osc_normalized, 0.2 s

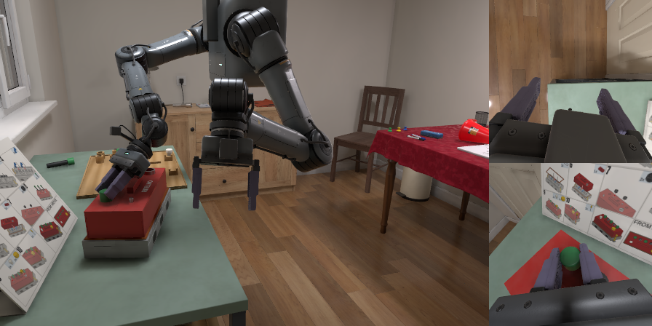R 447 268 150, 66 45 -60, 56 -83 -1, 30. L 220 595 227, 16 41 -90, 98 -19 9, 94. Base. Camera 380 1214 511, -29 -91 -31, -95 30 1

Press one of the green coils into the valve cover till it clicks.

[-0.002, 0.002, -0.057, 0.000, 0.000, 0.000, 1.00, 0.000, 0.000, 0.000, 0.000, 0.000, 0.000, -1.00, 0.000, 0.000, 0.000]
